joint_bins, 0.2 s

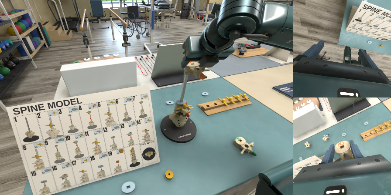R joints 119 69 -94 127 -108 88 70, 462 -298 338, 66 -16 -73, -23 -97 1, 47. L joints 148 60 -118 108 -57 105 -135, 361 298 380, 0 0 -100, 0 -100 0, 110. Torso joints 324. Base. Head -18 38. Camera 111 -27 524, 75 -24 -62, -31 -95 0

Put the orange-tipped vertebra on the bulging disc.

123 125 127 117 123 122 122 80 128 128 128 128 128 128 128 255 128 128 128 128 128 128
